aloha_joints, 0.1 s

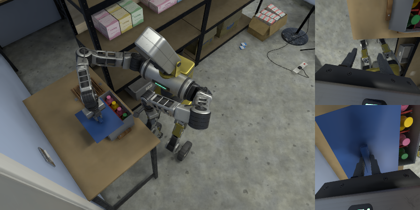R joints 115 49 -104 105 -74 91 -23, 429 -216 192, 0 0 -100, -97 23 0, 18. L joints 131 19 -106 127 -57 68 -114, 261 30 190, 0 0 -100, -48 -88 0, 60. Torso joints 416. Base. Camera 714 424 1295, -42 -32 -85, -58 82 -2
[2.287, 0.339, -1.845, 2.211, -1.002, 1.194, -1.981, 0.55, 2.000, 0.861, -1.821, 1.832, -1.289, 1.582, -0.404, 0.16, 0.416, 0.000, 0.000, 0.000]

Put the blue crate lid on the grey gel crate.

[2.287, 0.339, -1.844, 2.211, -1.001, 1.195, -1.981, 0.55, 2.046, 0.986, -1.818, 2.042, -1.269, 1.599, -0.314, 0.09, 0.416, 0.000, 0.000, 0.000]
